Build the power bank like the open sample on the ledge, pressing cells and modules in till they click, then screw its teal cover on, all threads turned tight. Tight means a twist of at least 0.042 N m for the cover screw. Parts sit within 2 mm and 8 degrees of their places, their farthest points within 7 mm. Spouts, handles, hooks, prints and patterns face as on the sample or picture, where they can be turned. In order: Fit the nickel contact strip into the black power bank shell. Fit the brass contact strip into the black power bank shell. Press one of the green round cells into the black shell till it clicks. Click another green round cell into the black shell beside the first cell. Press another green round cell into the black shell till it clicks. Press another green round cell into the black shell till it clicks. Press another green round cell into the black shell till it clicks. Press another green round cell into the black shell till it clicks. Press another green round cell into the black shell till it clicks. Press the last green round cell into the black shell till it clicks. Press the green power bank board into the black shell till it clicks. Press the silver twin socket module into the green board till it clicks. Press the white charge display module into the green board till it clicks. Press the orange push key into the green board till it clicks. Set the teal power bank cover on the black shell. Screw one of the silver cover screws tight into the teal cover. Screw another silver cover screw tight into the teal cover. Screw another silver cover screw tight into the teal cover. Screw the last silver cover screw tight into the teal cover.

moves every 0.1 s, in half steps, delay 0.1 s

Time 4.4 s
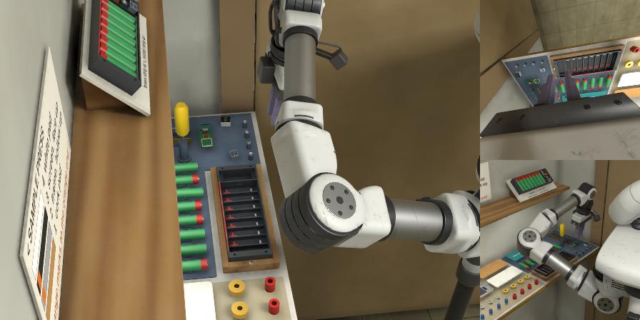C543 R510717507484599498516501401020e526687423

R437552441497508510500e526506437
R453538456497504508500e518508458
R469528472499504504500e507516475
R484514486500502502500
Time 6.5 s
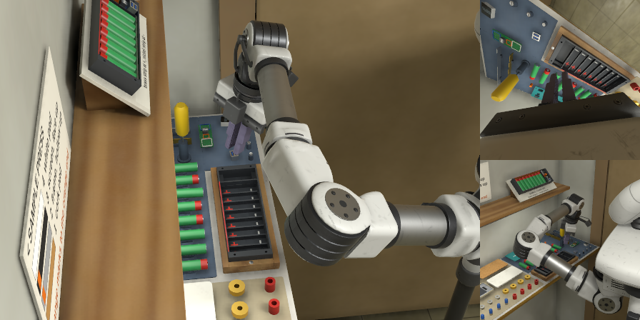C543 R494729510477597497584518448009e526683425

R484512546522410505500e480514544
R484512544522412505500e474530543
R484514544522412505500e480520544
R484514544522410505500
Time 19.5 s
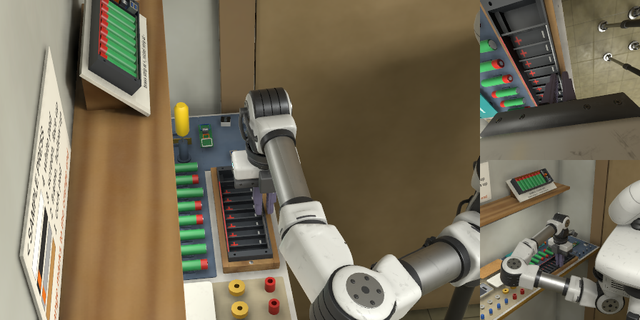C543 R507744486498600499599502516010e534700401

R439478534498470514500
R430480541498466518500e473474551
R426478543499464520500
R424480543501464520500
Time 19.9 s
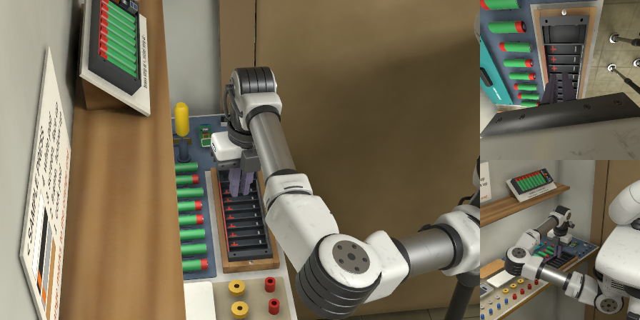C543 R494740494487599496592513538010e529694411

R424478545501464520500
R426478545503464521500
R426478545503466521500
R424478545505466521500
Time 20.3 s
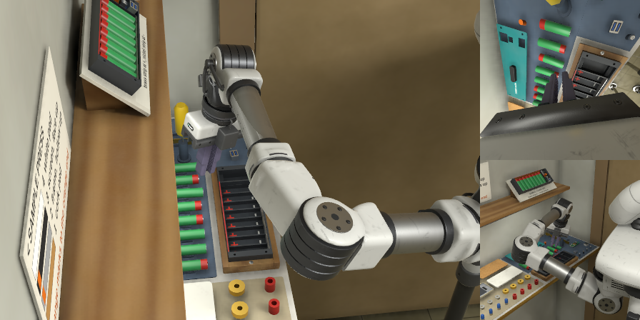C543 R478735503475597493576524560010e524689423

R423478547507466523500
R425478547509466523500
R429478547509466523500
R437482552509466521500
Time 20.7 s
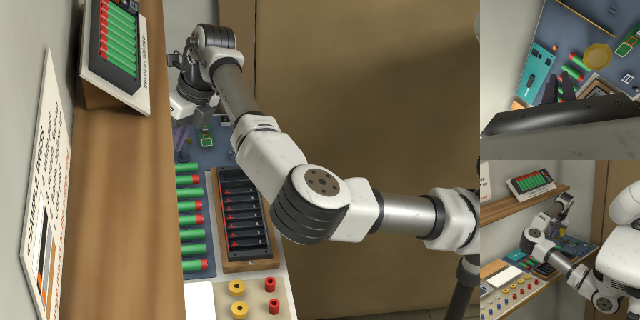C543 R462731512462592490555531578010e521686437

R448486560510468519500
R463496570508470517500
R476506578508472513500
R484520579509474507500
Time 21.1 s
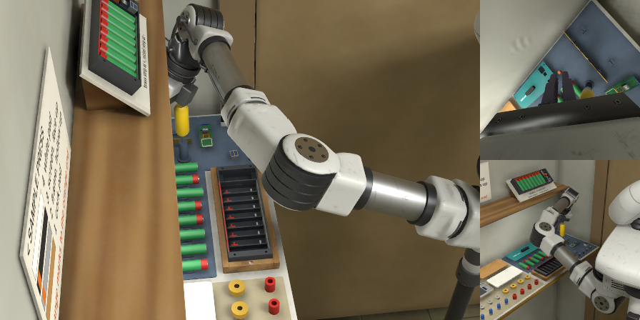C543 R454729526455588486532531589010e519687454

R486532573512476504500
R487544555514476500500
R484552532516474498500
R479552509521474495500
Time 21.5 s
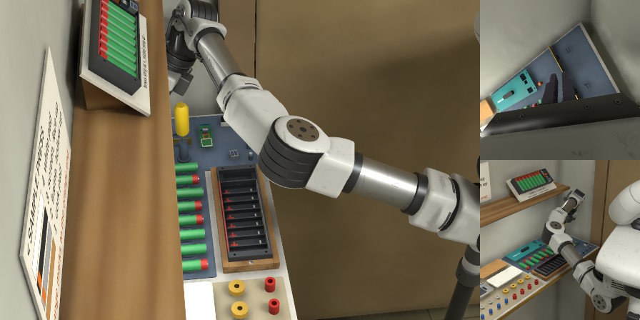C543 R451738538457589486515522596010e518693467

R479550493523472491500
R484538484524470487500
R490526483524472487500
R496514487517478490500
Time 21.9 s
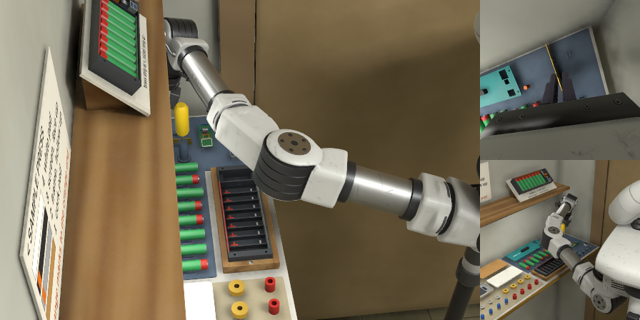C543 R447746536466594493495505600010e516699464

R497506492511484493500
R501502496
hold
hold
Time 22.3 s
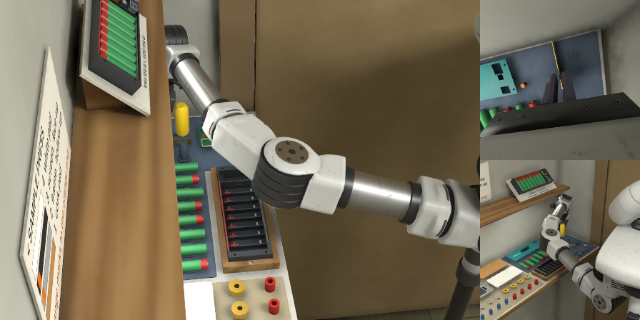C543 R447747535470595496488501599010e515700463

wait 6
R498502500
R498506500
R500508500
R500506498
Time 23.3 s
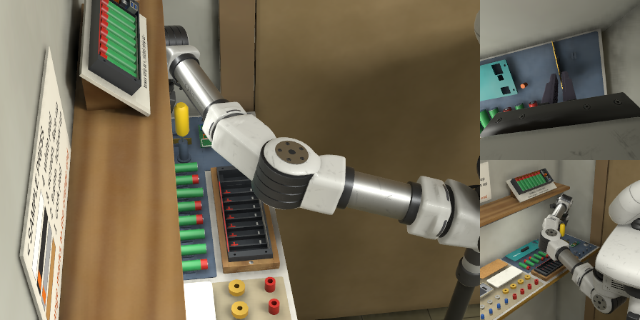C543 R447748535469595496488501599010e515701463

R500504498
hold
hold
R500500500500500500490
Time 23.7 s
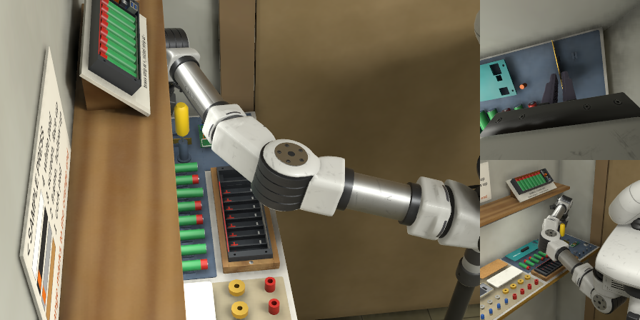C543 R447748534469595496488501599010e515701463

hold
hold
hold
hold
hold
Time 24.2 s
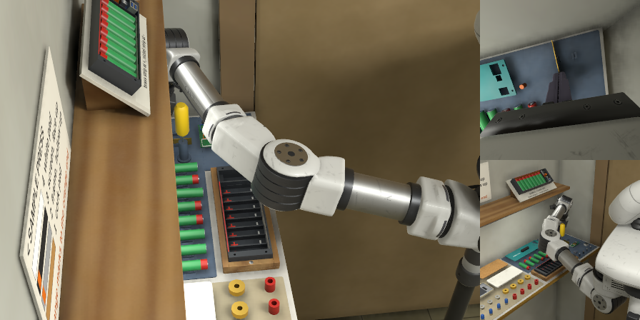C543 R447748534469595496488501599000e515701463

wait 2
R500492500
R502484502498504502500
R503482508495512505500
R506484517491522507500
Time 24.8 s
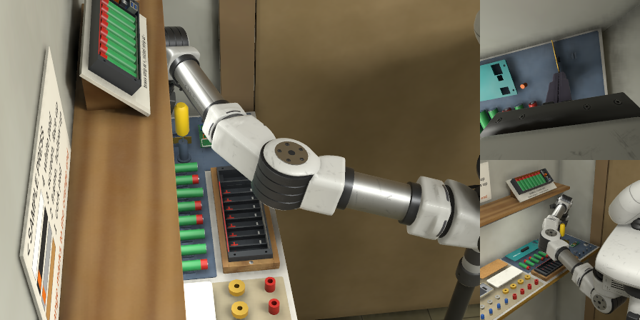C543 R447746535468595495490502600000e516700463

R511480524487532510500
R515472526484538512500
R521462521487540510500
R528458516489540507500
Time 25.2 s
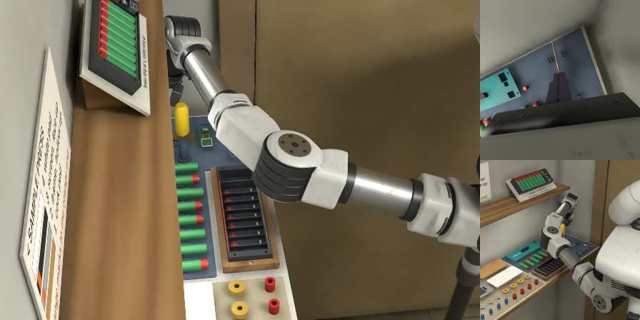C543 R450742539460592495513511598000e517696464

R541456507492538501500
R559460500495534495500
R574472489495534489500e500492454
R581484480498536486500e499498443
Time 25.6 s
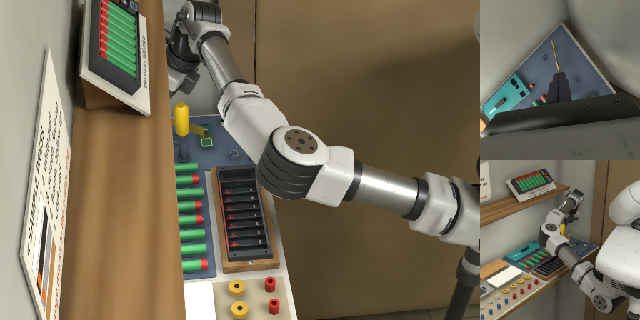C543 R460733541460592501539516591000e518691456

R583502468498538486500
R578512458496542487500
R566518442498544488500
R551518430500544488500
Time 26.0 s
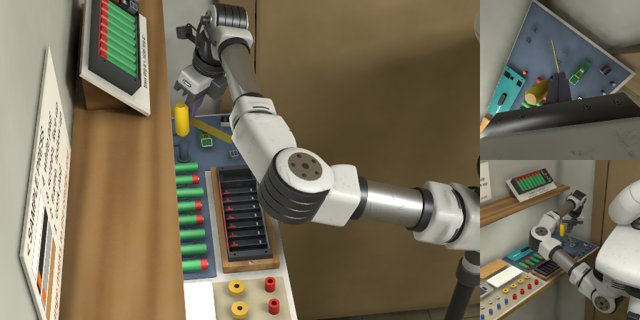C543 R476733534470595509565514575000e518693440

R537516418502542488500
R528512411501540490500
R522510406503540490500
R522510406505540493500
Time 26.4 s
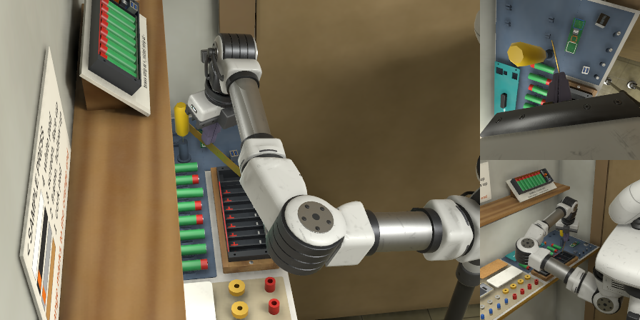C543 R484736517480597517585508552000e523699420

R522512408507540493500e536550412
R520512410507540493500e539554418
R519512416507536495500e540552429
R518512424506532497500
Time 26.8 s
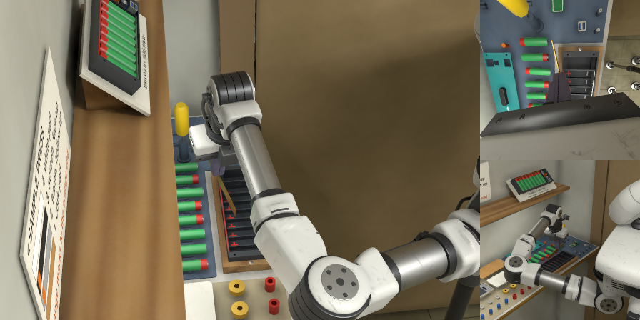C543 R488739498491596526597502526000e531710402

R513510445504522499500
R506506469502514498500
R504504486
hold
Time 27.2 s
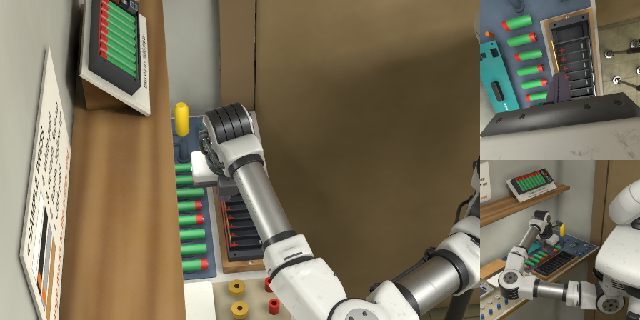C543 R491740488496595530599500512000e536714396

R500500500
hold
hold
hold
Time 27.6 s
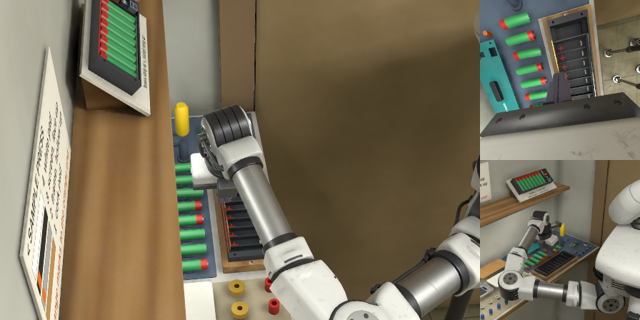C543 R491740487497595530599500512000e536714396

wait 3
R500504500
R500508500
R500514500
R498516500
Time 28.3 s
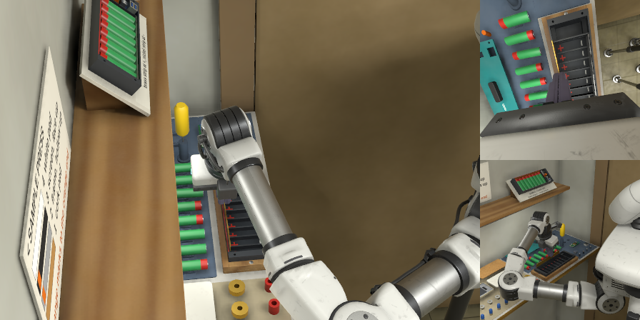C543 R491742487497595530599500512000e536715396

R498518500
R498516498
R500514498
R500512500
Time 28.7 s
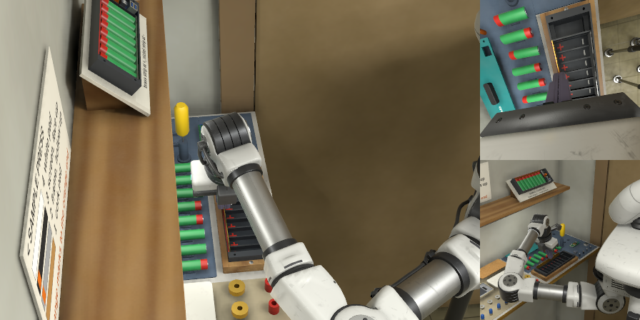C543 R491745487497595530599500512000e536716395

hold
hold
R500504500
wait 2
R500502500
R500500500500502500510
hold
R500500500500500500500
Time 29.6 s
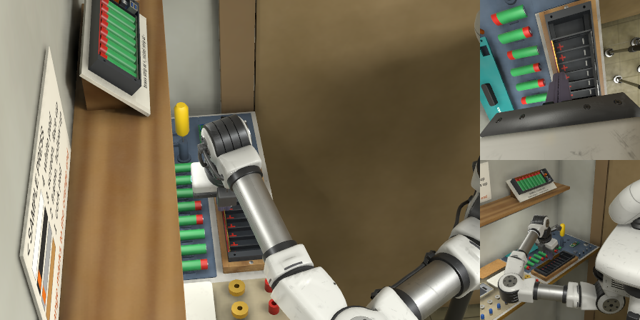C543 R491745487497595530599500511000e536717395

hold
hold
hold
R500498500498500500500
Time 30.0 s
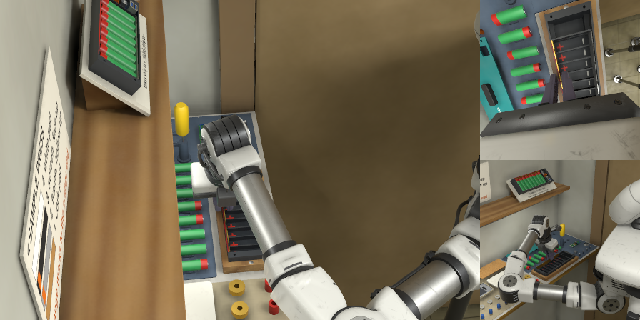C543 R491745487497595530599500511010e536717395

R500494500486500498500
R498492498472500496500
R497492490462500495500
R497496479460500497500e481432540
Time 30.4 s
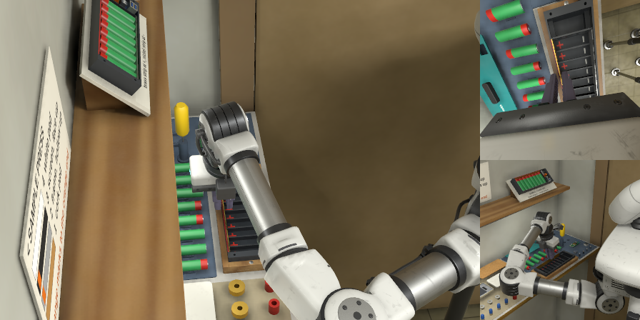C543 R490744486499599514599499511010e532708401

R495500475470500498500e495438524
R497504479484500498500e505454509
R498506488e506480499
R499508494498500500500e502500496
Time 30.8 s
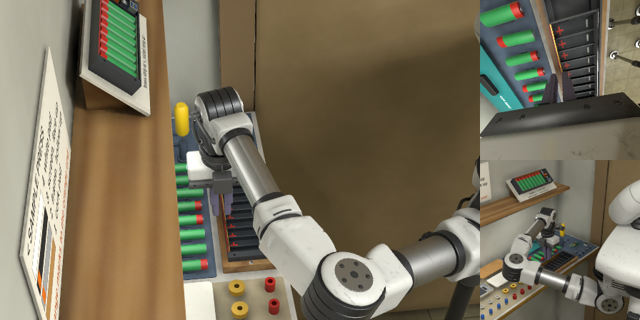C543 R490745482501600500599499512010e532699404

R500510498e500504498
R500512500e498508500
R500514502e498508500
R500516502
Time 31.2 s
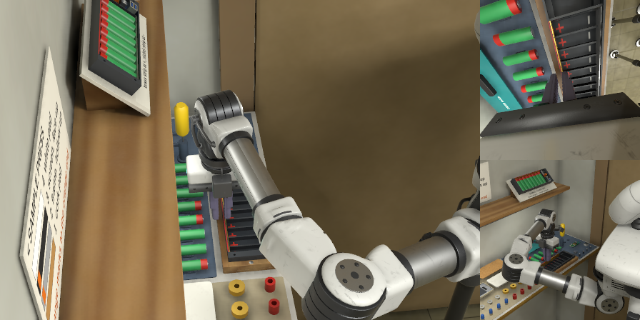C543 R490746482500600499599500512010e532700404

R500518502
R500522500
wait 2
R500520502
R500516502
R500508502
R500502502
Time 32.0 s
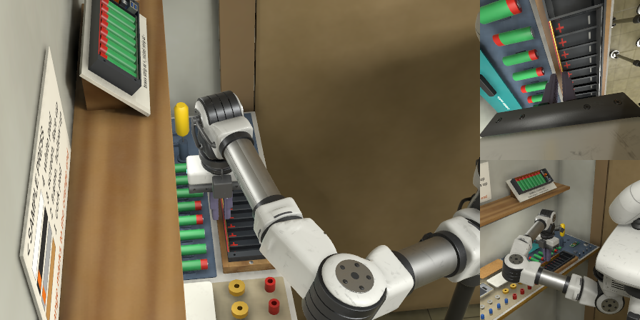C543 R490746482500600499599500512010e532700404

R500498502
R500496502
R502496500
hold
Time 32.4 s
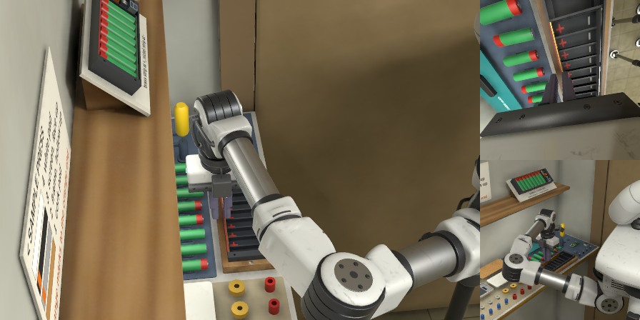C543 R490746482500600499599500512010e532699404

hold
hold
R500504500
R500510500
R500514500
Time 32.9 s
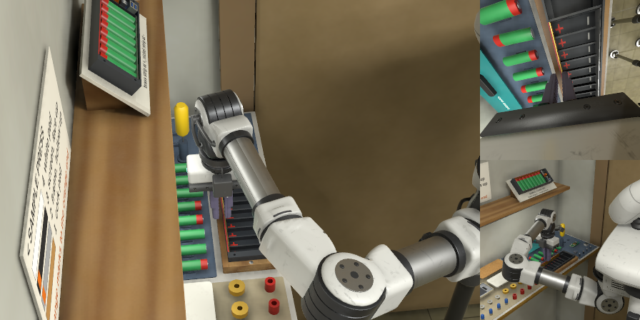C543 R490746482500600499599500512010e532700404

R500516500
R500518500
R500522500
hold
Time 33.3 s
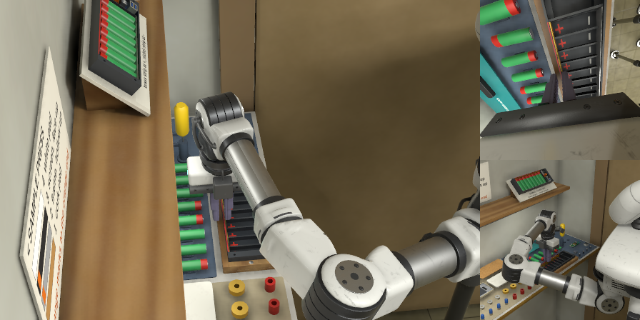C543 R490747482500600499599500512010e532700404

hold
R498514498
R498506498500500500517
R498494498500494500500
R494482497500484500500
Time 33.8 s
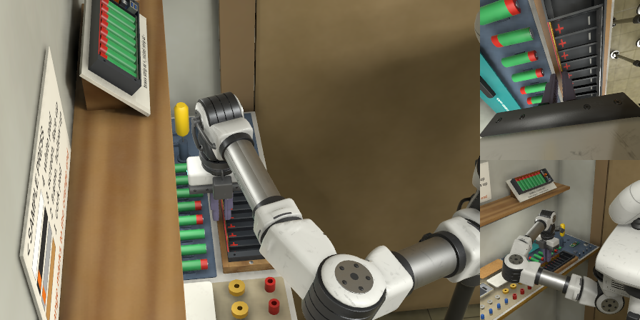C543 R490747482500600499599500513018e532700404

R489476494500466502500
R483480490499446504500
R476490485501428506500
R472498484503416508500
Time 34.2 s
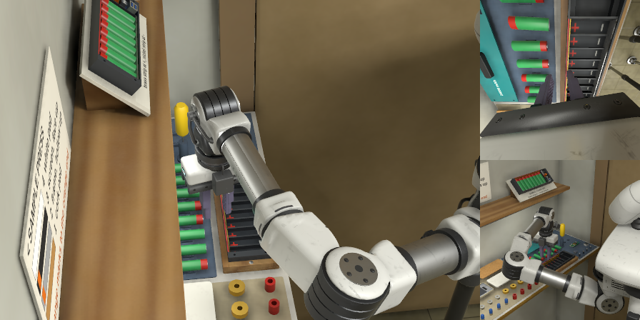C543 R486743480498600499588502547027e533696404

R472502484503412508500
R474506484505410507500
R474510483505410507500
R472512484505412509500
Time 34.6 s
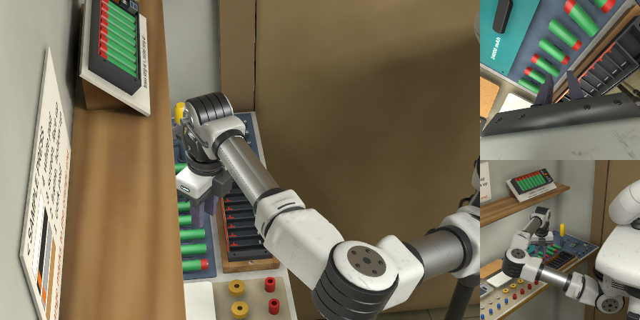C543 R481744477493600499542504591027e535692403

R471512488505420507500
R471512490507432505500e498502502
R477510493506452503500
R484506496502470500500
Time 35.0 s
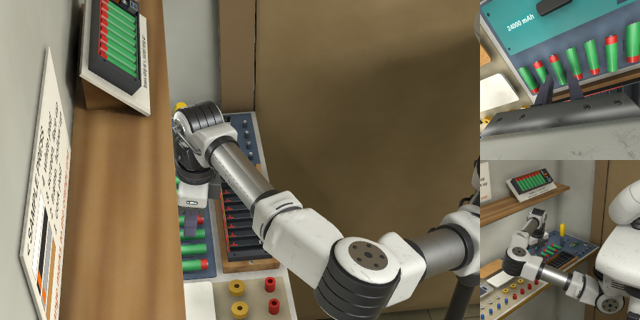C543 R475746474490599498494501600027e535691403

hold
hold
hold
R500504500
R500508500
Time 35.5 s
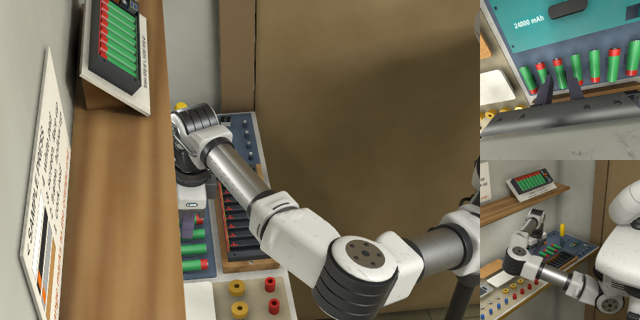C543 R474747474490599498489501599027e535691404

R500516500502498500500
R500520500
R500518500
R500512500
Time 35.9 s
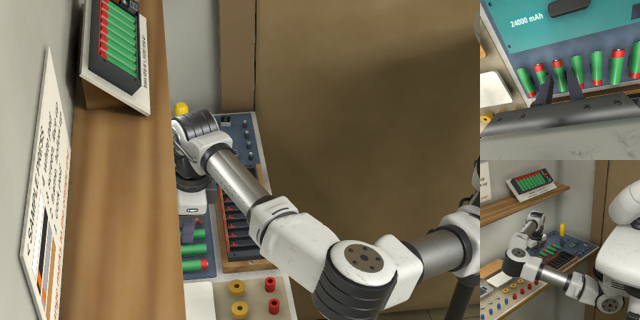C543 R474750474490600498488500599027e534693403

R500506500
hold
hold
R500500500500500500482
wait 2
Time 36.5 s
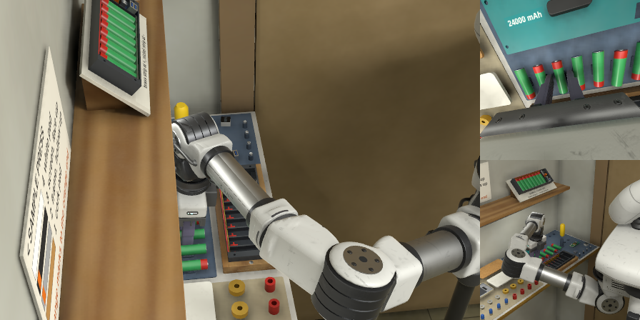C543 R474751474490600499488500599026e534693403

hold
hold
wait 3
R500494500
R500486500
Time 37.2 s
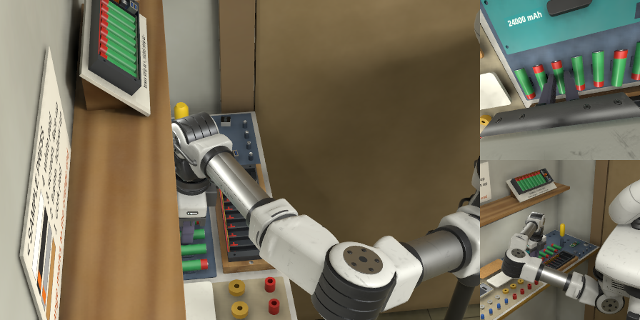C543 R474751474490600499488500599017e534693403

R502478500498500502500
R508474499
R521472493494500499500
R536470485490500499500
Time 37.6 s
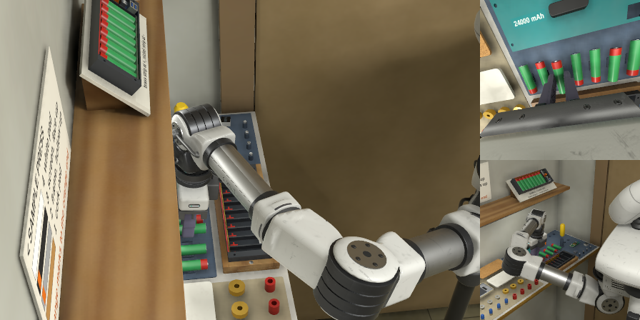C543 R476746474490599496488502599017e536690403

R549472480484500498500
R557476477482500496500
R568488475480500495500e514496486
R576500474480500497500e513508479
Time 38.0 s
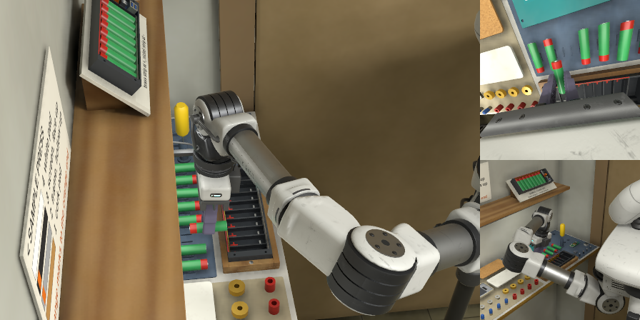C543 R488741469491598485488514598017e540684401

R572508477482500498500e514500484
R561508480484500498500e515488492
R542508487488500496500
R523504493
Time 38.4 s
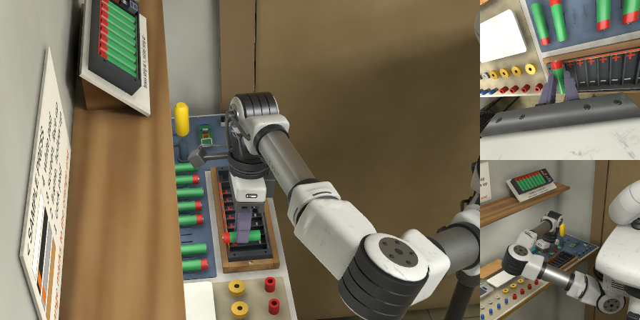C543 R501742465492596474489525596017e543684399

R508502497498498500500
R502500498
hold
hold
R500500500
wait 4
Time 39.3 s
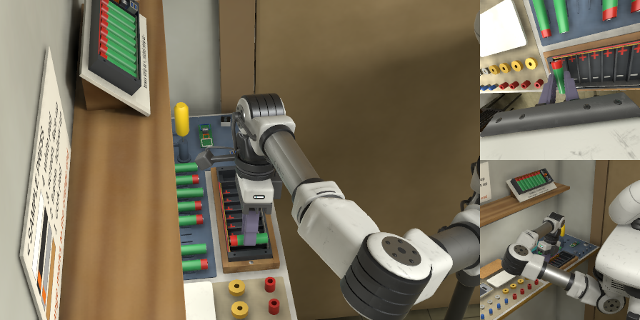C543 R502743465493596473488526596017e543683398

R500504500
R500508500
R500512500
R500516500
R500514500
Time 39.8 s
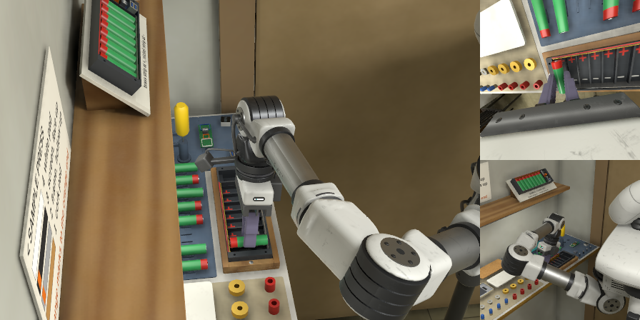C543 R502745465493596473488526596017e543684398

R500510500500500500510
R500506500500500500507
hold
hold
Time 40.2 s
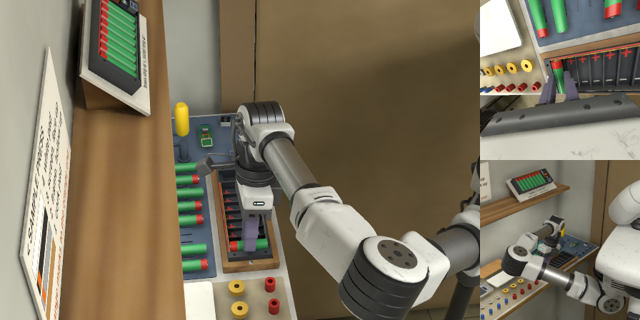C543 R502747465493596473488526596017e542685398

hold
hold
R500498500
R500494500510500497500
